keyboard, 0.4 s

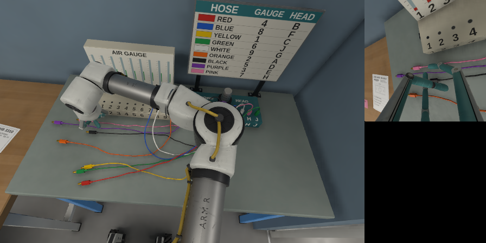R -331 639 413, -32 88 36, 58 48 -66, 44, tips 0 53 154, 13 8 200, -14 8 200. Base. Camera 692, 5 84 54, 100 -6 0

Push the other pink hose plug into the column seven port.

> a23 f20 w11
